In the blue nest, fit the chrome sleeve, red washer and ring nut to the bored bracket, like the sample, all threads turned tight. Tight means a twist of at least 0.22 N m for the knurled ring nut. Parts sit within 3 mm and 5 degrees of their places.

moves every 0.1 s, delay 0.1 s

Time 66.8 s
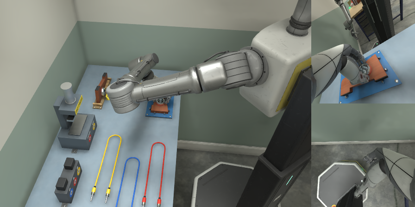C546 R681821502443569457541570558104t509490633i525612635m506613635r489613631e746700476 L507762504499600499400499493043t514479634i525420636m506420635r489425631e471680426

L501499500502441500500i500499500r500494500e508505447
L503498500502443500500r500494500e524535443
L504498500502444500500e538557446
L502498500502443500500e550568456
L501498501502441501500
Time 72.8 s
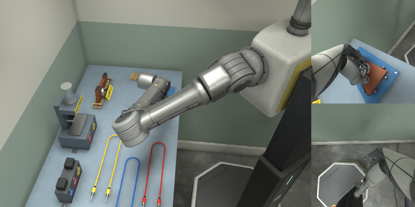C546 R681821502443569457541570558104t509490633i525612635m506613635r489613631e746700476 L507762504501600498463498407047t513481634i525418635m506418635r489418632e479691400

L500499500502440501500
L499499501501440502500
L499499501500440502500
L500499501500440502500
L501499500500445502500
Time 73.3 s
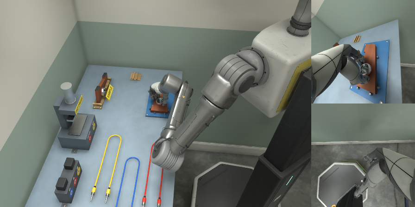C546 R681821502443569457541570558104t509490633i525612635m506613635r489613631e746700476 L507762504502600500562499421047t513481634i525418635m506418635r489418632e511726397

L501499500499453502500e547530544
L500499500499469501500
L500499500499486501500
Li499500500
hold
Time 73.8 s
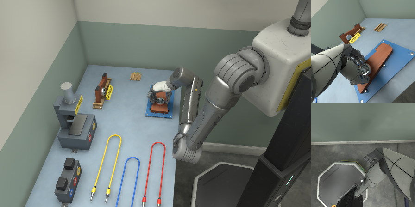C546 R681821502442569456541570558104t509490633i525612635m506613635r489613631e746700476 L507761505500600500594500467047t513481634i525418635m506418635r489418632e532740413

Lt500499500m500501500r500501500
L500500499500499500500t501495500i500504500m500504500r500505500
L499500499500498500500m500505500
Lt501495500i500504500m500505500r500505500
Lt500499500i500499500m500505500r500505500
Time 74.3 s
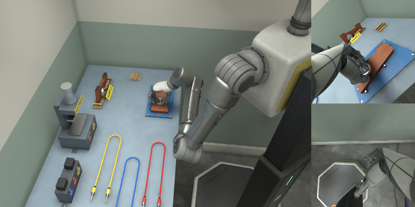C546 R681821502442569457541570558104t509490633i525612635m506613635r489613631e746700476 L507762504500600500595500468040t514477634i525421635m506421635r489422632e532740413

L500500499500502500500i500501500m500501500
L500500499500504500500t500493498i500504499m500501499r500503500
L500500499500513500500t501488498i500506499m500502499
L500501499501526500500t501491498i500504499
L500501499501541500500t500491498i499505499m500503499e458475461
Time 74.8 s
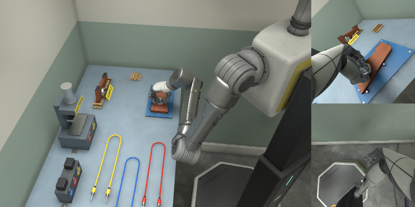C546 R681821502442569456541570558104t509490633i525612635m506613635r489613631e746700476 L507762505500600499590500457038t514476634i525422635m506422635r489427631e530739411

L500501499500552499500t500490498i499506499m500504499
L500501499500557499500t501488498
L500501499501559499500t501487498i499507499m500505499e432437470
L501501499501559498500t501486497
L501501499500559498500t500486497
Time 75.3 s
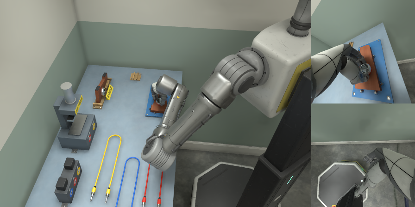C546 R681821502442569457541570558104t509490633i525612635m506613635r489613631e746700476 L507762504498600499519500402037t514475634i525422635m506422635r489427631e503719394

L501501499500558498500t500487497
L500501498500556498500t500486497e449429535
L499501498500555498500t500486497i500506499
L499501498499555499500t500486497e477468548
L500500499499556499500t500487498
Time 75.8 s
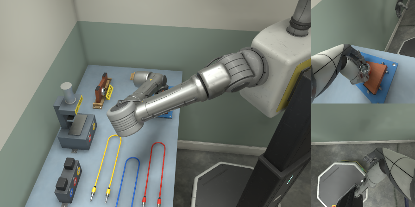C546 R681821502443569457541570558104t509490633i525612635m506613635r489613631e746701476 L507762504499600500434499425037t514475634i525423635m506423635r489427631e474684406

L501500499499558498500t500488498i499508499
L501500499499559498500t500488498
L501500498499560499500t500487498i499507499
L501500498499555500500t500487498
L501501499498547500500t500487497
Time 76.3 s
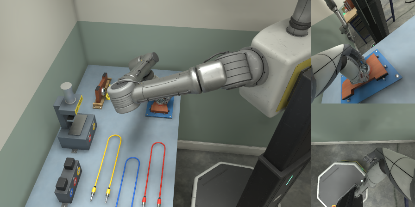C546 R681821502443569456541570558104t509490633i525612635m506613635r489613631e746700476 L507762504500600501401500515037t514475634i525423635m506422635r489427631e472682431

L501500499498533500500t500486497
L500500498499517501500t500486497m501504499
Lt500486497
Lt499486497
Lt499486497
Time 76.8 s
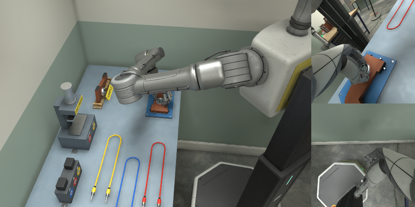C546 R681821502442569457541570558104t509490633i525612635m506613635r489613631e746700476 L507762504500600500420500560037t514476634i525423635m506423635r489427631e474683443

L500499499500500500500t499486497
Lt499486497
Lt499486497
Lt499486497
Lt499486497
Lt499486497
Lt499487497
Lt499487497
Lt499490498i499505499m500503499
L500500498500502500500t500497500i500501500m500501500
L501500498500499500500t500501500i500499500m500499500
L501500498499485500500r500499500
L501500498500467500500i500499500m500499500r500498500
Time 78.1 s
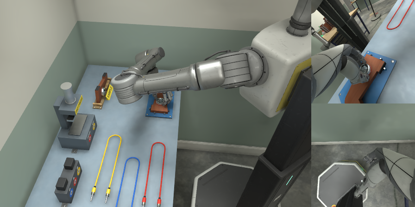C546 R681821502443569456541570558104t509490633i525612635m506613635r489613631e746700476 L507762504500600500420500560039t514477634i525422636m506422635r489427631e474683443

L500500498500453500500t500500499i500499500m500498500
L500499498501445500500t500503500i500496500m500496500r500496500
L500499498501442499500m500497500e497494447
L501499499501441500500r500496500
L500499500501442500500r500494500
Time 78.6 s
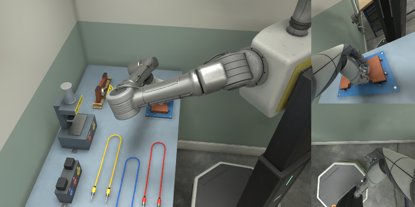C546 R681821502443569457541570558104t509490633i525612635m506613635r489613631e746700476 L507762504499600499403499475046t514480634i525418636m506418635r489422632e472683423

L502499500502443500500e513513448
L502498500502443500500e526536446
L503498500502443500500
L502499500502442501500e552569461
L501499500502441501500
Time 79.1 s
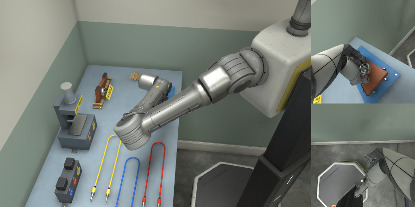C546 R681821502443569457541570558104t509490633i525612635m506613635r489613631e746700476 L507762504501600498469498405047t513481634i525418636m506418635r489417632e480693399

L500499500501440501500
L500499501501440502500
L500499501500440502500
L500499500500442502500
L501499500499448502500
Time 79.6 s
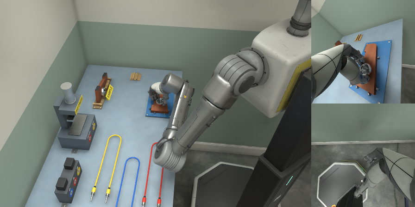C546 R681821502443569457541570558104t509490633i525612635m506613635r489613631e746700476 L507762504502600500567499425047t513481634i525418636m506418635r489417632e513729398

L501499500499457502500e542526542
L500499500499474501500
L500500499499489501500
L499500499
hold
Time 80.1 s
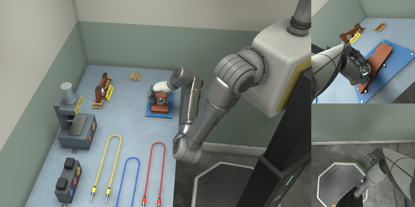C546 R681821502442569456541570558104t509490633i525612635m506613635r489613631e746700476 L507762504500600500595500467047t513481634i525418636m506418635r489417632e532740413

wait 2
Lt501496500i500504500m500504500r500504500
L500500499500499500500t501495500i500505500m500505500r500505500
Lt501495500i500505500m500505500r500505500
Lt500501500i500505500m500505500r500506500
L499500499501502500500t500501500i500501500m500501500r500506500
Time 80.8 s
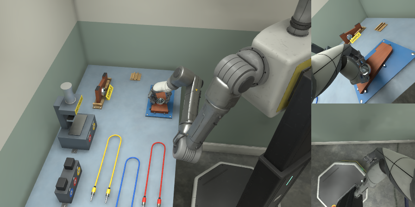C546 R681821502442569457541570558104t509490633i525612635m506613635r489613631e746700476 L507762505500600499595500468040t514478634i525422636m506422636r489421632e532741414

L500500499501506500500t500494499i499503499m500502499
L500500499500517500500t501486498i499505499m500502499
L500501499500530500500t501483497i499508499m500504499
L500501499500544499500t501486497i500509498e454471459
L500501498500554499500t501485497i500509498m500506499r500502500
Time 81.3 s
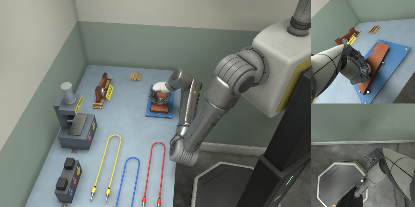C546 R681821502442569456541570558104t509490633i525612635m506613635r489613631e746700476 L507762505500600499585500448037t514476634i525423636m506423635r489427632e526738407

L500501498500559499500t501485497
L500501499501559499500t501486497
L501501499501559498500t501486497
L501501498500559498500t501485497
L501501498500558498500t501485497m500505499
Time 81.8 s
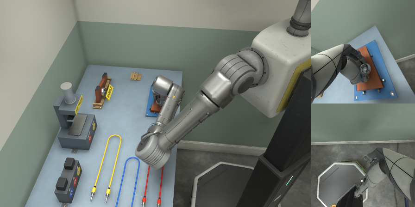C546 R681821502442569457541570558104t509490633i525612635m506613635r489613631e746700476 L507762504499600499502499400037t514476634i525424635m506423635r489429632e494710393

L500501498500556498500t501485497
L499501498499555499500t501485497e466450546
L499500498499555499500t501485497
L500500498499557498500t501485497
L500500498499559498500t500485497
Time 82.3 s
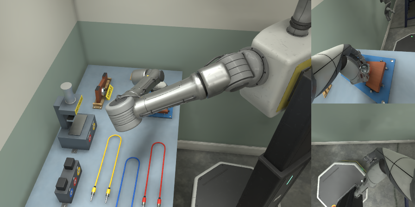C546 R681821502442569456541570558104t509490633i525612635m506613635r489613631e746701476 L507762504498600500418499443037t514476634i525423635m506423636r489429632e472681412

L500500498499559499500t500485497
L501500498499558500500t500485497
L501500498499553500500t500486497
L500500499499544500500t500485497m501505498
L500500498499528500500t500485497
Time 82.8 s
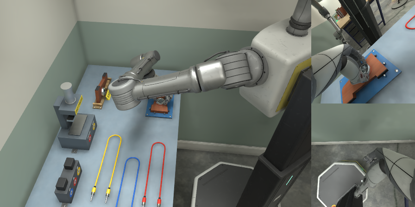C546 R681821502443569456541570558104t509490633i525612635m506613635r489613631e746700476 L507762504500600501408500538037t514476634i525424635m506423636r489429632e473683437

Lt500485497
Lt500485497
L500500498499500501500t500485497
Lt500485497
L500499499500500500500t500485497
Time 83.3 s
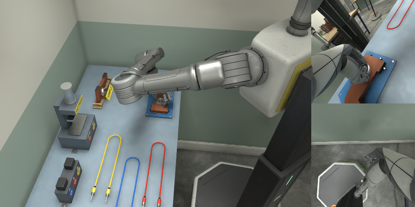C546 R681821502443569457541570558104t509490633i525612635m506613635r489613631e746700476 L507762504500600500420500560037t514476634i525424635m507423635r489429632e474683443

Lt500485497
Lt501485497
Lt501485497
Lt501485497
Lt501485497
Lt501485497
Lt501485497
Lt501485497
L500499499500501500500t500491498i499505499m500503499
L500500498500502500500t500499500i500501500m500501500
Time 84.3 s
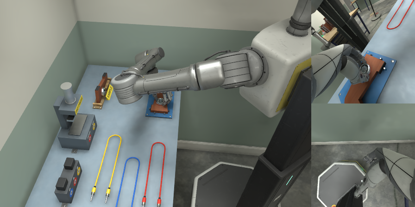C546 R681821502443569457541570558104t509490633i525612635m506613635r489613631e746700476 L507762504500600500420500560037t514476634i526424635m507423635r489429632e474683443

L500500498499495500500t500501500i500499500m500499500r500499500
L501499498499479500500
L500499498500462500500t500501500i500499500m500499500r500498500
L500499498501450500500i500499500m500499500r500498500
L500499498501444500500t500503500i500496500m500496500r500496500
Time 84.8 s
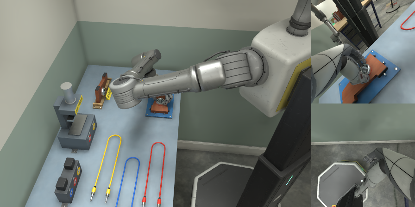C546 R681821502442569456541570558104t509490633i525612635m506613635r489613631e746700476 L507762504500600499404500529041t514479634i526422635m507421635r489428632e473683437

L501499499501442500500m500496500e497492447
L501500499501441500500m500497500r500497500
L501500500501442500500m500499500r500495500
L502499500501443500500t500499500r500493500e517521447
L503498500502443500500e531544447
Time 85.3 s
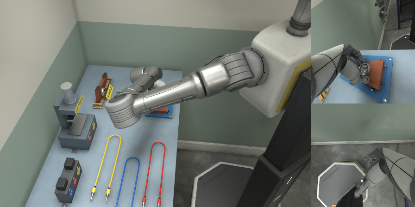C546 R681821502443569457541570558104t509490633i525612635m506613635r489613631e746700476 L507763504499600498425498434047t513481634i526419635m507417635r489422632e472681412

L503499499502442500500i499499500
L502498500502442501500e556572465
L501498501502441501500
L500499501502440502500
L499499500501440502500
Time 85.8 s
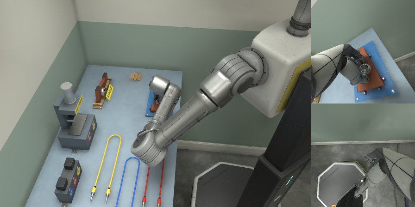C546 R681821502443569457541570558104t509490633i525612635m506613635r489613631e746701476 L507762504501600499505499400047t513480634i525418635m507417635r489417632e494710393

L500499500500440502500
L500499500500443501500e562548543
L501499500499449501500
L500499500499461501500
L501500500499479501500
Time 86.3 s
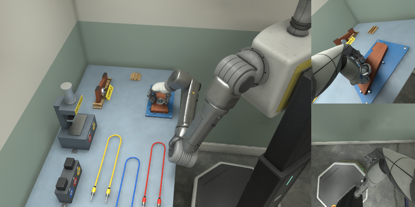C546 R681821502443569457541570558104t509490633i525612635m506613635r489613631e746701476 L507762504501600500587499450047t513480634i525418635m507417635r489417632e527738407

hold
hold
L499499499500500501500
hold
hold
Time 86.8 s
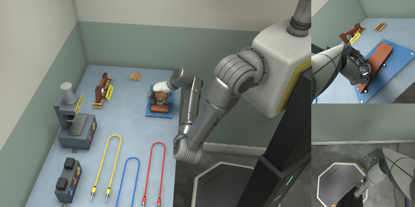C546 R681821502443569457541570558104t509490633i525612635m506613635r489613631e746701476 L507762504500600500594500467047t513480634i525418635m507417635r489417632e532741413

L500500499500499500500t500497500i500503500m500503500r500503500
L500500499500498500500t501495500i500505500m500505500r500505500
Lt501495500m500505500r500506500
L499500500500500500500t501496500i500505500m500505500r500506500
L499500499500502500500t500495499i500503499m500502499r500505500
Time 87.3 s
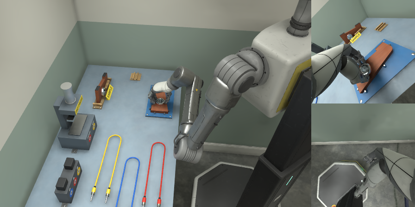C546 R681821502442569457541570558104t509490633i525612635m506613635r489613631e746701476 L507762505500600500595500469040t514477634i525421635m507421636r489423632e533741414

L500500499500506500500t501483496i499508498m500504498
L500501499500518500500t503471492i499514497m500507498e482490481
L500501499500531500500t503469490i499516496m500509497
L499501498500544499500t503470491i499517496m500511497
L499501499500553499500t503470491i498517496r500501500e441458457
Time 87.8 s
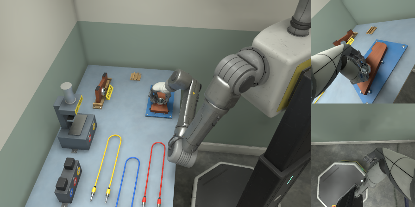C546 R681821502442569457541570558104t509490633i525612635m506613635r489613631e746700476 L507762505499600499581500441036t515474634i525423635m507422635r489427632e526737407

L500501499501558499500t502470490
L500501499501559499500t503470490
L501501499500559498500t503470490
L501501499500559498500t502470490
L500501499500558498500t502470490
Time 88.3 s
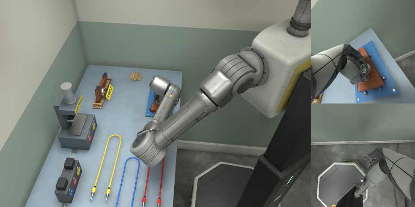C546 R681821502442569457541570558104t509490633i525612635m506613635r489613631e746701476 L507762504499600499492499400036t515474634i525423635m506422635r489428632e494710393

L499501498500556498500t502470490e452432539
L499501498499555499500t502470490
L500501499499555499500t502470490
L500500499499557499500t502470490
L500500499499559499500t502470490i498517495
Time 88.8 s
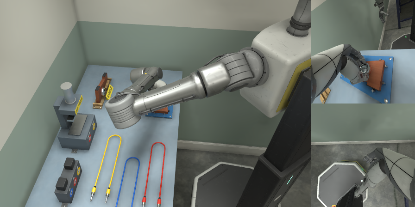C546 R681821502443569457541570558104t509490633i525612635m506613635r489613631e746701476 L507762504499600500413499451036t515474634i525423635m506422635r489428632e472681412

L501500499499560499500t502470490
L501500499499559499500t502470490
L501500499499553500500t502471490
L502499500499545500500t502471491
L503499501499530500500t502471491
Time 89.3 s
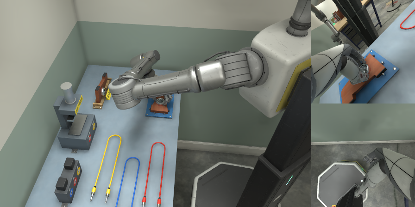C546 R681821502443569456541570558104t509490633i525612635m506613635r489613631e746700476 L506763503500600501410500543035t515474633i524424635m505421635r489428632e472683436

Lt501471491i499514497m501513496r500504499
Lt501471491
Lt501471491r500503499
L503500501500502500500t501471491i499515496r500500499
L503500501500506500500t501471491r500499500
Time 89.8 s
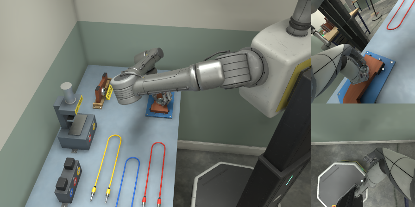C546 R681821502443569457541570558104t509490633i525612635m506613635r489613631e746700476 L506763504500600500419500559035t515474634i524425635m506421635r489430631e474683442

L504500501500512500500t501471491r500501500
L503500501500518500500t501471491r500503500
L503500500500521500500t501471491m500511497
L503500500500521500500t501471491r500499500
L504499500500519500500t501470491r500496501
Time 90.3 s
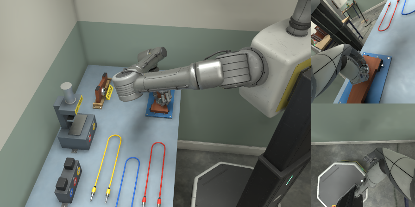C546 R681821502443569457541570558104t509490633i525612635m506613635r489613631e746700476 L506763504500600500432500573035t515474634i524424635m506422635r489431631e475683447

L504500500500516500500t501470490
L505500500500513500500t500471491i499513496m501512496r500502499
L505500500500509500500t500472491m501513496r500505498
Lt500472491i499512497
Lt500472491r501505499
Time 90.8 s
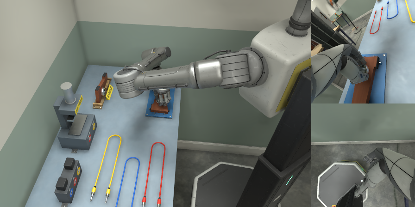C546 R681821502443569457541570558104t509490633i525612635m506613635r489613631e746700476 L505762504500600500449500586033t515473633i525427634m506421636r488429631e475683450

Lt500472491m500513496
Lt500476493i499510498m500511497r501504499
L506500501t500490498i499504499m500505499r500502499
Lt500501500i500499500m500499500r500500499
L506499500r500499500
Lm500499500
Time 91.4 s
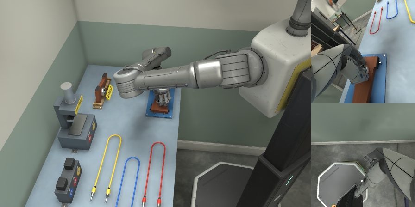C546 R681821502443569457541570558104t509490633i525612635m506613635r489613631e746700476 L505762504500600500450500586036t514475634i525426635m506420636r488429631e475683450

L503498500t500499500i500499500m500499500r500498500
L502496500t500500499i500498500m500497500r500497500
L501493500t499505500i500494500m500494500r500492500
L500489499t499509500i499489500m500492500r500487501
L501480498500498500500t498511500i499487500m500491499r501486501
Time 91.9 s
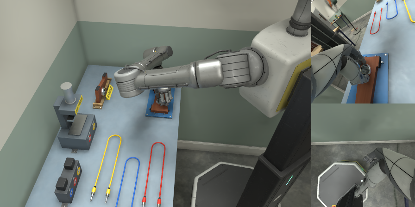C546 R681821502443569457541570558104t509490633i525612635m506613635r489613631e746700476 L507761504500600500451500587043t514478633i525422635m506417636r488425631e475683451

L504470496500496500500t498511500i500488500m500490499r501486500e492482495
L509465491500491500500t499509500i500491500m500491499r500489500e490479488
L514465486500485500500m500495500e490481481
L516468483500482499500i500497500m500499500e491484477
L516473483500482499500r500499500e492485477
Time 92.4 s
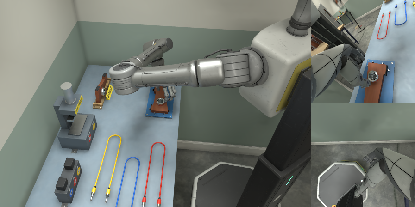C546 R681821502442569456541570558104t509490633i525612635m506613635r489613631e746700476 L510747501499600500441499581073t511493634i525406635m506403635r488405632e471674446

L513480487500485499500
L510486491499490499500
L506493495499494499500
hold
L500499499
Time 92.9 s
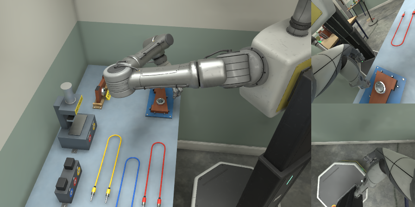C546 R681821502442569457541570558104t509490633i525612635m506613635r489613631e746700476 L516738496500600500425500566074t511494634i525405635m506404635r488404632e469669438

L500499499
hold
hold
hold
hold
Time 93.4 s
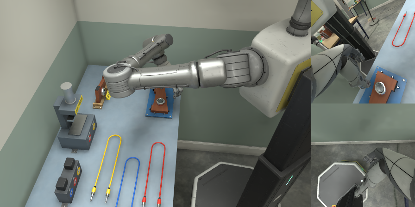C546 R681821502443569457541570558104t509490633i525612635m506613635r489613631e746700476 L516738496500600499424501565074t511494634i525405635m506404635r488404632e469669437

hold
hold
hold
hold
hold
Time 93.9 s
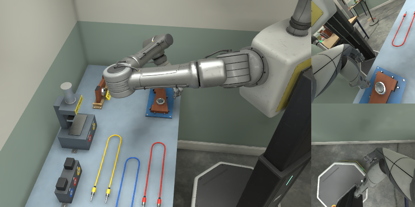C546 R681821502443569457541570558104t509490633i525612635m506613635r489613631e746700476 L516738496500600499424501565074t511494634i525405635m506404635r488404632e469669437

done
